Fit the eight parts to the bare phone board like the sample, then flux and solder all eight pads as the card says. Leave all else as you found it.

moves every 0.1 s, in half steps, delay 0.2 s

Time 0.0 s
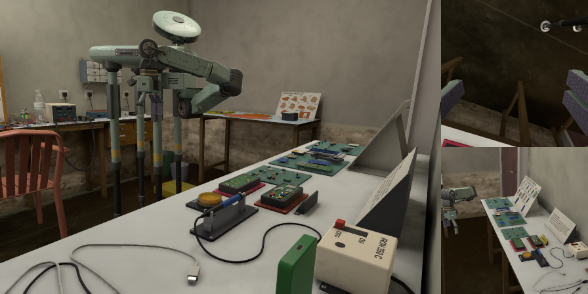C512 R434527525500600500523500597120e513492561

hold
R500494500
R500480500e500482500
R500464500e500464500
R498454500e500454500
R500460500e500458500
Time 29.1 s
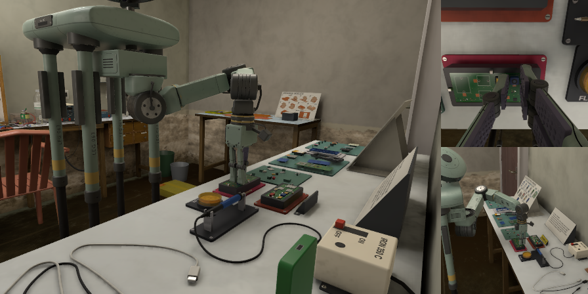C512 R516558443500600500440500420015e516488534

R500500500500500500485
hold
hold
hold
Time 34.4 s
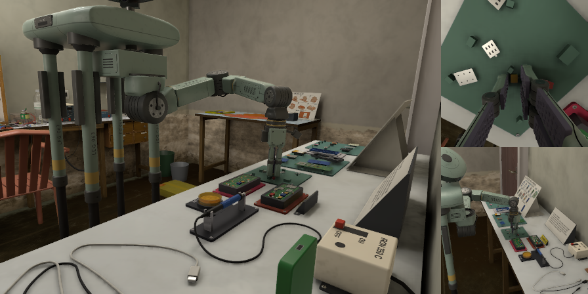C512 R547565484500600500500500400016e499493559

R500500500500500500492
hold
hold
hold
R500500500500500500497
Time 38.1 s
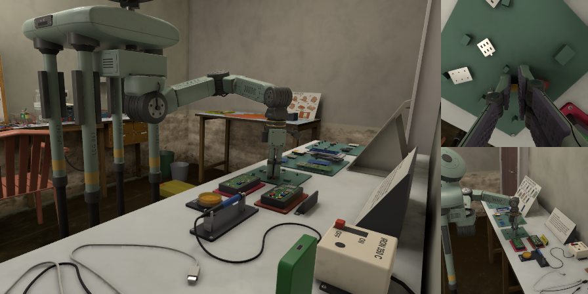C512 R547565482500600500502500400009e500492558

R500488500
R498474498500504500500
R490460489500518500500
R480456477500534500500
R467464459500560500500
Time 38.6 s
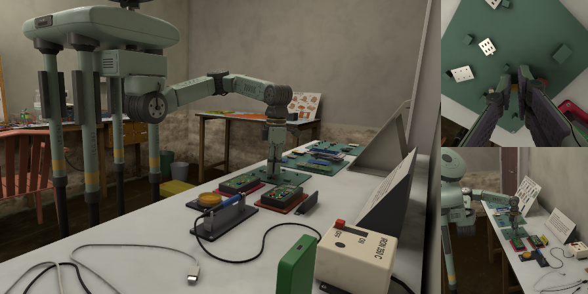C512 R547562482500600500501500400009e499491558

R452478443500582500500
R447492438500592500500
R447498436500594500500
R447500436500594502500
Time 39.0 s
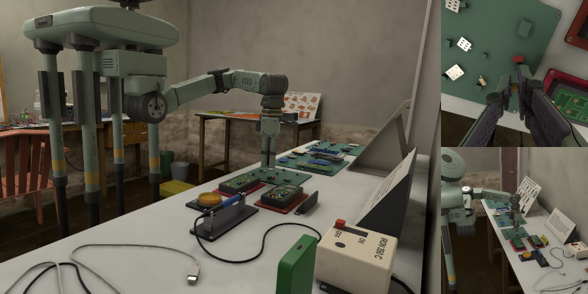C512 R539555472501600500454500411009e503490554

R447500436500594502500
R447502438500594500500
R445502436500596500500
R445500436500594500500
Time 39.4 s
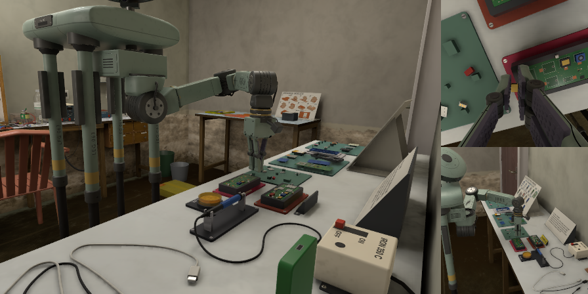C512 R530554461500600500412500452009e508492548

R447500436500592502500
R452504441500586502500
R457508446500578500500
R467512461498558500500
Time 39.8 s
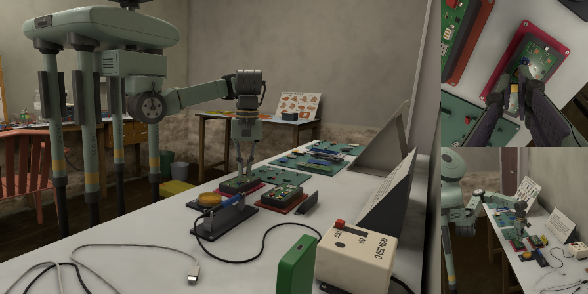C512 R517555445500600501404500527009e518496534

R478514477498536502500
R490510489500516502500
R497504496500506500500
hold
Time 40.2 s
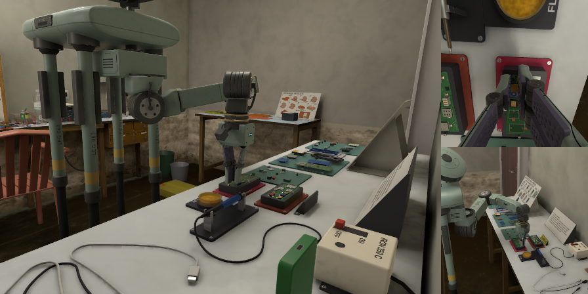C512 R511557438500600500419500559009e521498528

hold
hold
R502506500
R502510502500498500500
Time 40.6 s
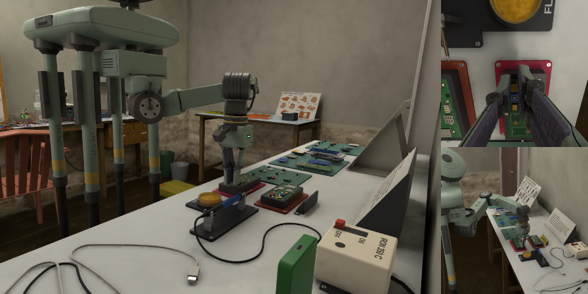C512 R511557438500600500421500561009e521498527

R502512502
R500510502
hold
hold
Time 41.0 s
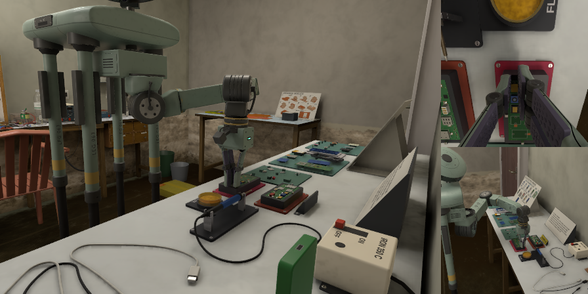C512 R511559438500600500420500560009e522499528

R500502500
R500502500500500500503
hold
hold
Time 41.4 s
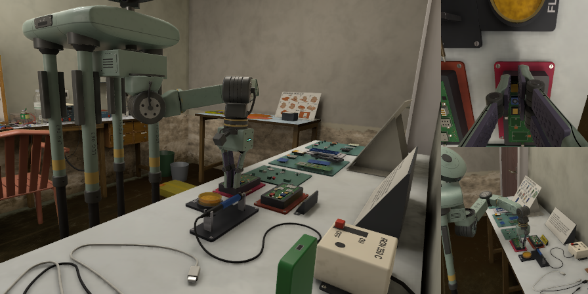C512 R511560438500600500420500560009e522499528

R500502502
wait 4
R500494502
R500488502e500498498
R502488500e501502496
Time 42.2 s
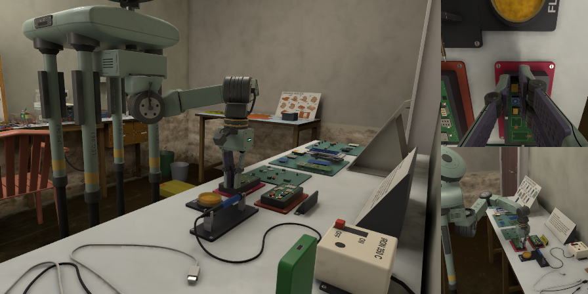C512 R511560438500600500420500560011e522499528

R504494497
hold
hold
R500500500500500500488
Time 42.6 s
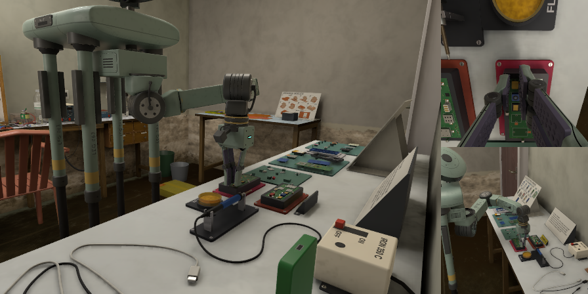C512 R512558438500600500420500560012e522500528

hold
hold
hold
hold
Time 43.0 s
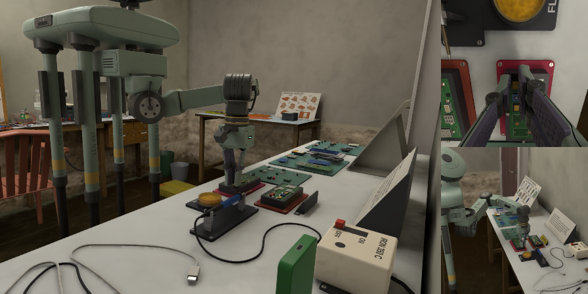C512 R512558438500600500420500560003e522500527

R500504500
R500508500
R500514500
R500518498
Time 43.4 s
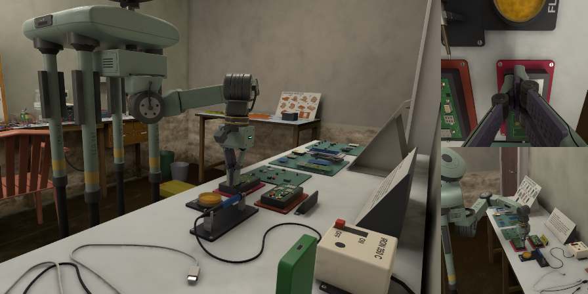C512 R512558438500600500420500560000e522500527

R502526498
R502534498
R502536498
R504538497
